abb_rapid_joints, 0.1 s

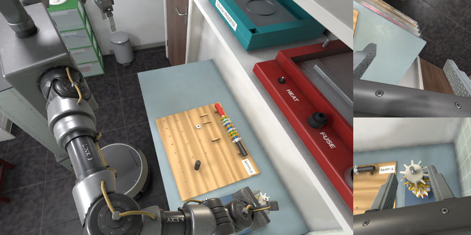R joints 53 98 -78 81 -15 12 -88, 463 -783 310, 76 -10 -64, -13 -99 0, 49. L joints 150 28 -119 137 -53 37 -162, 351 189 493, 0 0 -100, 0 100 0, 110. Torso joints 928. Base. Camera 144 -731 1017, 30 46 -83, 84 -54 1
T_ROB_R: MoveAbsJ [52.7,98.2,-78.2,80.5,-15.0,11.6,-87.9], vmax, fine, tool0;
T_ROB_R: g_MoveTo 49.4;
T_ROB_L: MoveAbsJ [149.9,28.0,-118.8,136.8,-53.0,37.3,-162.2], vmax, fine, tool0;
T_ROB_L: g_MoveTo 110.0;
Set_torso [927.7];
Set_base [0.0,0.0,0.0];

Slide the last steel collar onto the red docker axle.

T_ROB_R: MoveAbsJ [55.4,103.2,-84.7,89.6,-11.1,7.8,-86.4], vmax, fine, tool0;
T_ROB_R: g_MoveTo 46.4;
T_ROB_L: MoveAbsJ [149.7,28.0,-118.9,136.8,-53.0,37.2,-162.3], vmax, fine, tool0;
